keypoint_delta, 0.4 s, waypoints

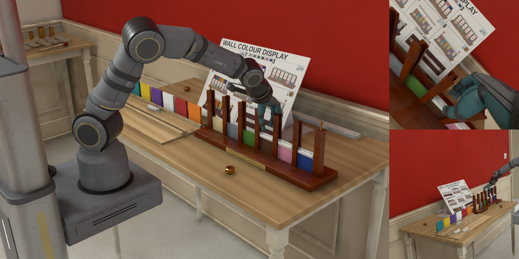R 192 566 1272, -5 100 1, 76 3 65, 25, tips 12 20 104, 16 58 106, 3 58 105. Base. Camera 1461, -2 41 91, 100 5 0

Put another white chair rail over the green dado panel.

R490430521484499484516501512t501490500i501511500m501511500 B500499500
